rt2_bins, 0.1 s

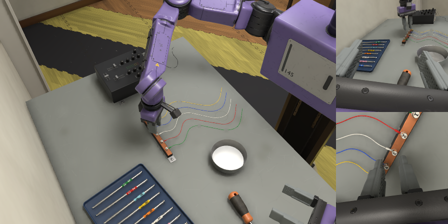R 528 -286 65, 0 0 -100, 90 44 0, 26. L 499 186 195, 23 -97 -7, -92 -20 -35, 94. Base. Camera 917 249 991, -40 -47 -79, -74 67 -3

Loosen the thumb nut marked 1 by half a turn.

0 129 135 128 127 127 87 184 128 128 128 128 128 128 0 128 128 128
